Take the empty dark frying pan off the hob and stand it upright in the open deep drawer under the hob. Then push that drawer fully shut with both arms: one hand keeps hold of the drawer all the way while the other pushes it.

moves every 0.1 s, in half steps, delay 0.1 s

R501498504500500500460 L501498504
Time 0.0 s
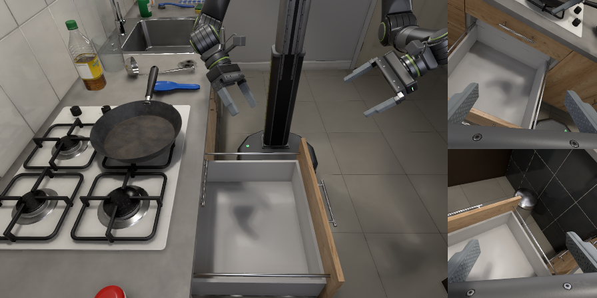C545 R513613401549564440453462420110e482598505 L587609408423564501478472593110e639592479

R488502510502504499460 L503498503496504501500
R466510518504510499460 L503494503492508502500
R442516529506516500500 L503490503487514504500
R421520539510522499500 L504488505480520503500
R413522547510524499460 L504488505476522505500
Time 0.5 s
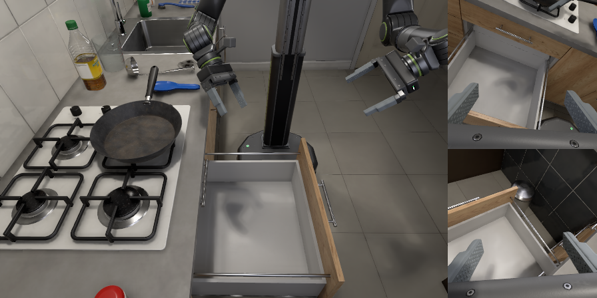C545 R503616406543566439446465424095e477598510 L587608408422562503486479597110e640592478

R411520552510524499468 L504486505477522506500
R414516555512524499500 L505486505477524506500
R418512554510524499500 L507486502475524507500
R422510555510524499500 L507486504473524508500
R425506558510524499500 L509488504475524507500
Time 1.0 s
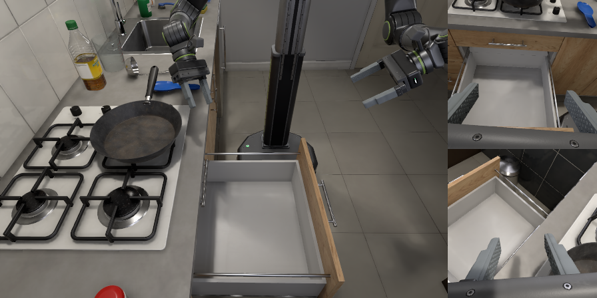C545 R479621420530572438429474435055e461591526 L588605409419559506509502600110e641590476

R431500559508522500500 L507486504475522509500
R437498557508520500500 L507486504474522509500
R443496555510520499500 L507486504473522508500
R447494554510520499500 L507484504473522508500
R449492554510518499500 L507484504474522509500
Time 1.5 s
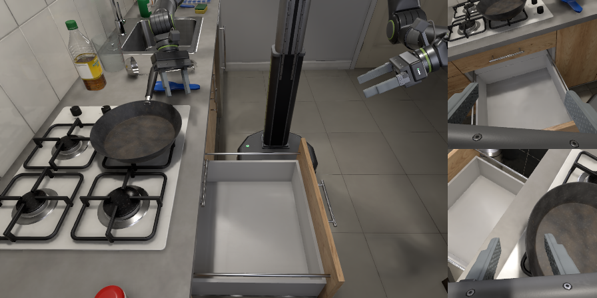C545 R460621435518578440416480449055e448578541 L590601409417555510529528592110e644589475

R452490553510518499500 L507486504474522509500
R452494551509522495500 L507486504474520509500
R448498550510526493500 L507484504475518509500
R447502542512526490500 L507486504479516508500
R449508527509526489500 L505490505483512507500
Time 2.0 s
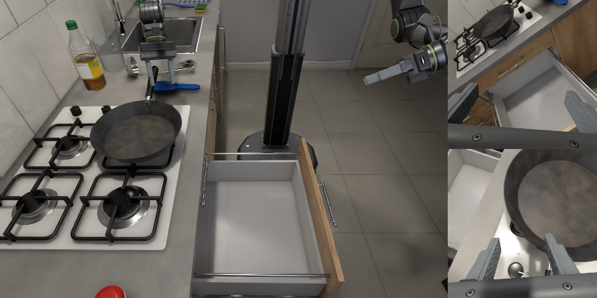C545 R445620449509583445407488466055e438560551 L591597410415550513542552575110e646587474

R454512515506522490500 L505494503487510506500
R463512508504520491500 L504494501488508503500
R472512504502516491500 L505492503490506503500
R480510502500512494500 L505492505493506504500
R488506503501508496500 L505496503495504504500
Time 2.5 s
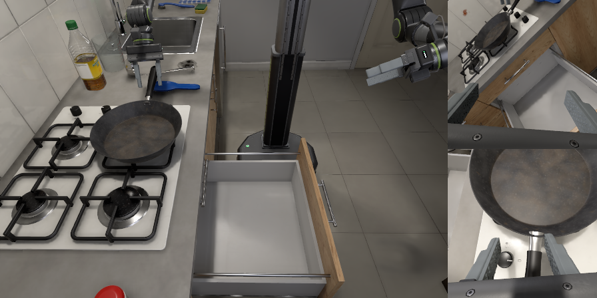C545 R434624451507585447401499484055e437557551 L592596410414548515545561565110e647586473

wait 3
L501498504
hold
R504496505
hold
R503496503
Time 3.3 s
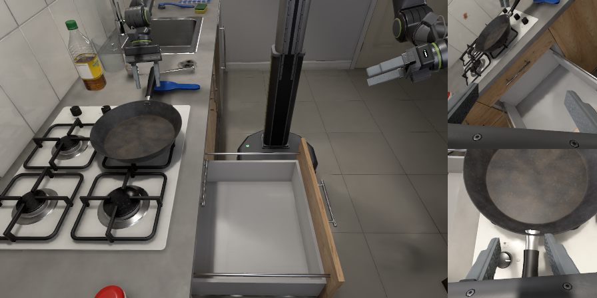C545 R433625452507585447401500487055e437558551 L592596410413548515546563563110e647586473

hold
hold
R497514503500506500497
R492534502500514500500
R491544498500520500500
R492544492500520500500
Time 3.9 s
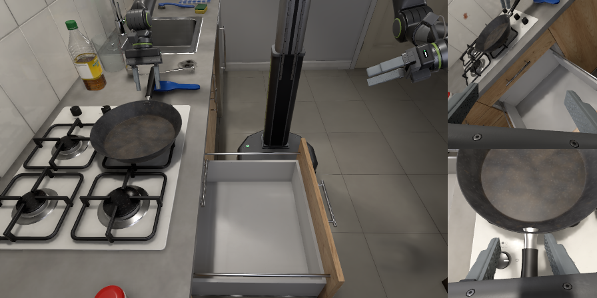C545 R432629452505585447400500492055e439562551 L592596410413548515546563563110e647586473

R496540487501512502500
R500534485
R502526485498502501500
R503518489
R501508496
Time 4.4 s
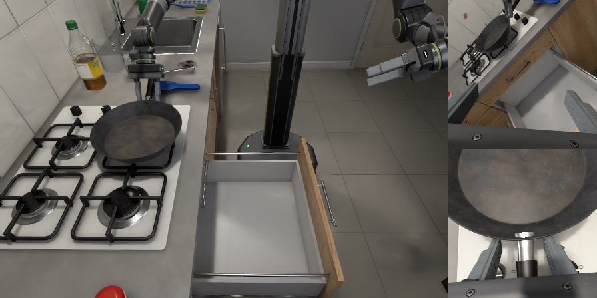C545 R431640448500585447400500501052e446574547 L592596410413548515546563563110e647586473

hold
hold
hold
R502498501501500502460
R502498501501500502460
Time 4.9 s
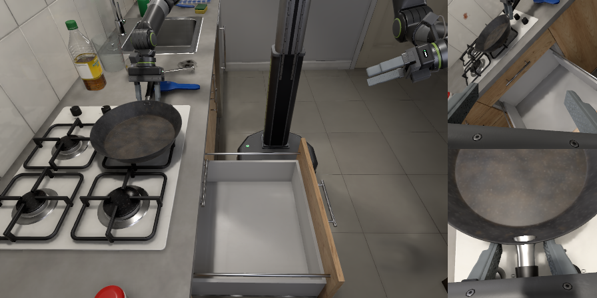C545 R431641447499585447400500502052e446576546 L592596410413548515546563563110e647586473

R502498501500500500460
hold
hold
R503496503500500500460
R503496503500500500470
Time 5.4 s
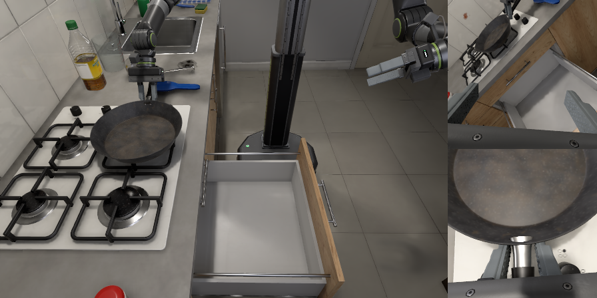C545 R431641447499585447400500502030e447576546 L592596410413548515546563563110e647586473

hold
hold
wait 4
R508472498500494500500 L505494503492504502500
R516446491500490500500 L505490503485510506500
R533426483498482501500 L507486504479512508500
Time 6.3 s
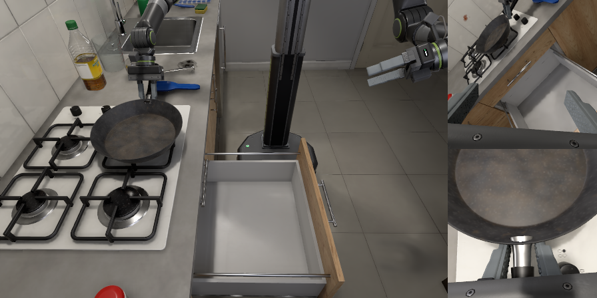C545 R431638446500585448400500500030e446575546 L592595410413547515546566559110e647586473

R551420475498474499500 L510484506475514509500
R574434461489476499500 L512484505474516511500
R590464456490482501500 L511482503472516512500
R600480456492484500500 L509482504472516512500
R600486456491484498500 L509482504472516512500
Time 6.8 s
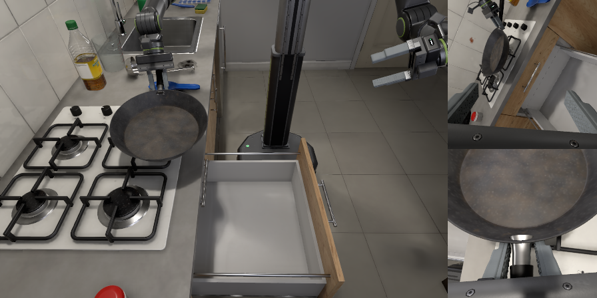C545 R449625438509587452402500481030e444573540 L594591410411543517546582535110e649585472

R598490458491486496500 L510482506472514510500
R598492458491488496500 L508482506472514510500
R598490458487492497500 L508482508470514512500
R598494458486494496500 L510482506470514512500
R596500459 L512482505472514512500
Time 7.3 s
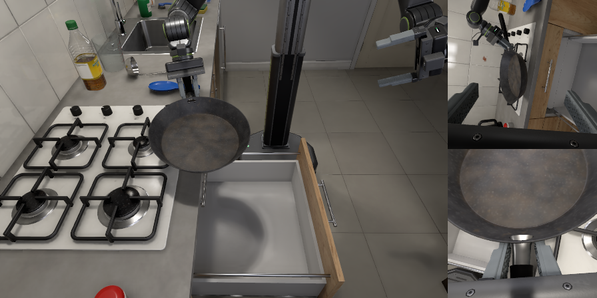C545 R475625425515586451404500471030e460590526 L595587410409538518539592504110e651584472

R594510459489496497500 L512480505472514512500
R591524462 L510482506470512512500
R585536464 L508482506470512512500
R576550468493498496500 L510480506470512512500
R567562473493496496500 L510480506470512512500
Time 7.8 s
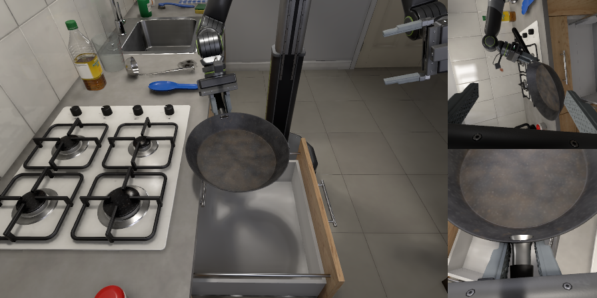C545 R499634413516585450405500469030e485603514 L598582410408532520527593474110e653583471

R554574479 L510480506470512512500
R543582484 L508480506470512512500
R531588491 L508480506470512512500
R521590494 L508482506470510512500
R512592497 L508482506471510514500
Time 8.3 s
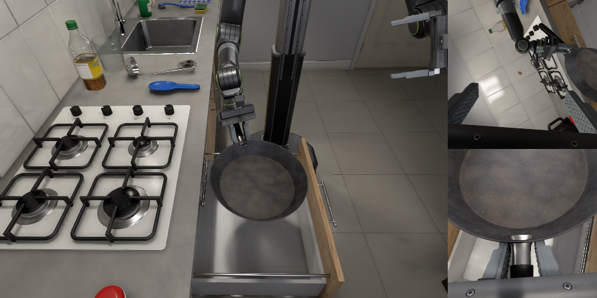C545 R512658408518585450406500467030e502607510 L600577411406527522511583446110e655581470

R506592498 L510482507472510512500
R501586502 L510482506472508512500
R497576503 L508482506474508511500
R495564504 L506486507480506510500
R495552504 L506488507483506507500
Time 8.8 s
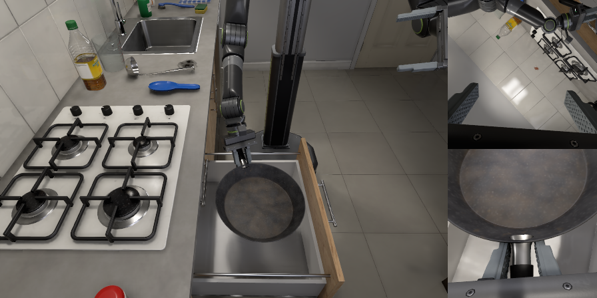C545 R514684407518585450406501467030e507605502 L602573411405522524497567426110e657580470

R497538503 L504490507485504506500
R497526505 L504490505489502505500
R497508505 L502494506495502504500
L501496504
hold
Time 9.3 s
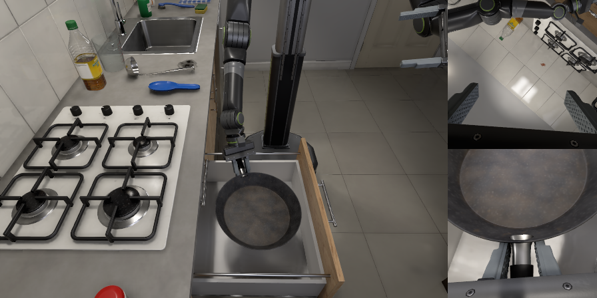C545 R513694407518585450405500467030e509599490 L603571411405520524492559420110e658580470

hold
hold
hold
L500498506
L500496508
hold
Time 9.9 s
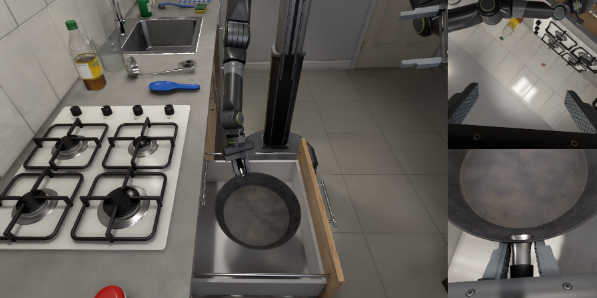C545 R513694407518585450405500467030e509599490 L603571411405520524492559420110e658579470

hold
L502498506
R503492503e503498489 L502500506
R503498503e501508498 L502508506e496504495
R503506503e500526506 L499518504e496516493
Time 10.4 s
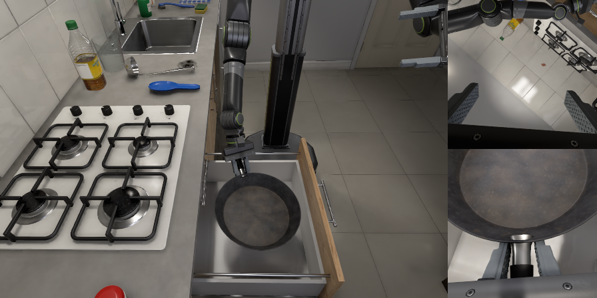C545 R513695407518585450405500468030e509598489 L603571412405520524492559420110e658580470

R502518506e500538508 L499526504e496526493
R501526504e501536498 L499532504e496530493
R501532502e503526482 L501542504e496534495
R501534502e505522474 L501546504e495534495
R501530504e503536495 L501540504e496534495
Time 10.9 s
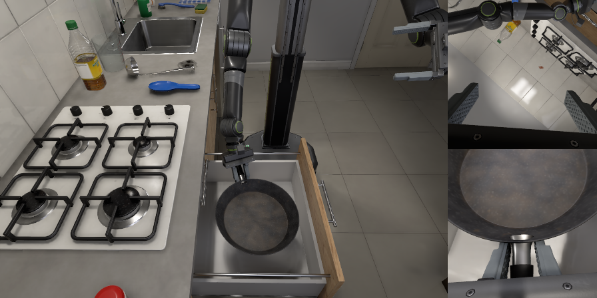C545 R513705407518585450405500468030e509604487 L603582412405520524492559420110e658588470

R502526506e499546511 L501534504e496532493
R503524503e501542504 L500534506e496532493
R503522503e499546511 L500532506e496532493
R501522504e499550517 L499532504e496532493
R502524506e498548515 L501532502e496530493
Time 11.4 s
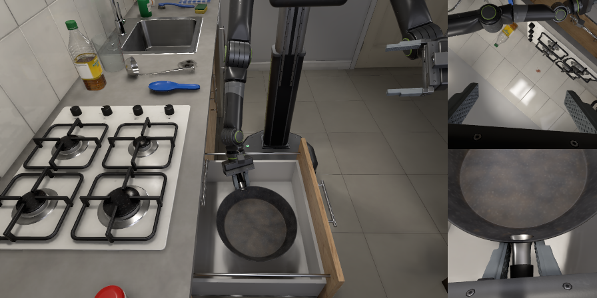C545 R513715407518585450405500467030e510613484 L603592412405520524492559420110e658599471

R501524502e499544511 L501534504e496530493
R501524504e499548513 L501534504e496532493
R501524504e499546511 L501534504e496532495
R501524504e500544508 L499532504e496532495
R501524504e500544508 L499534504e496532495
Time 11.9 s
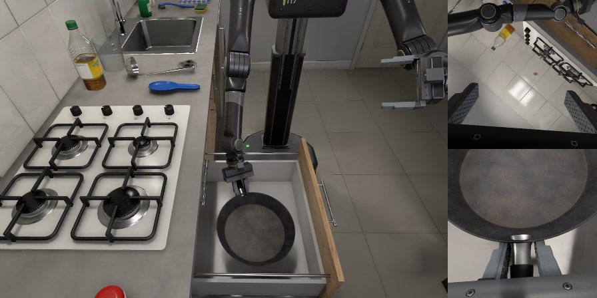C545 R513725407518585450405500467030e509624485 L603602412405520524492559420110e658609470

R501524504e500542506 L501534504e496532495
R502524501e501542504 L501534504e496532495
R502524501e499548513 L501534504e496532495
R501524504e497554519 L499532504e496532493
R502526506e499548513 L499534504e496532495
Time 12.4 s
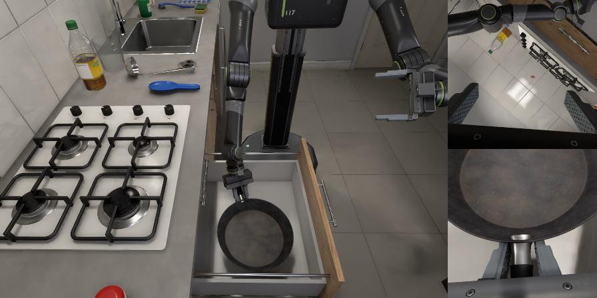C545 R513735407518585450405500467030e510633484 L603613412405520524492559420110e658619470

R501524504e499546511 L499534504e496532495
R501524502e499544511 L501534504e496532495
R501524504e499548513 L501534504e498532494
R501522502e498548515 L501532504e498532494
R503524503e500548515 L501532504e498532494
